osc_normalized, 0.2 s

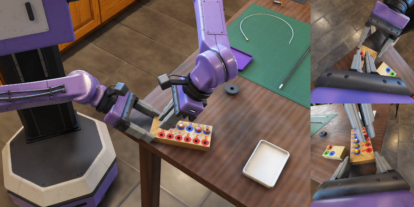R 461 297 821, 45 74 -50, 85 -52 0, 69. L 498 321 872, -13 -48 -86, -96 27 0, 13. Camera 1019 105 1564, -63 23 -74, 33 94 1

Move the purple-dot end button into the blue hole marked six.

[0.000, 0.000, 0.000, 0.000, 0.000, 0.000, -0.26, 0.016, 0.217, -0.024, 0.000, 0.000, 0.000, 0.99]
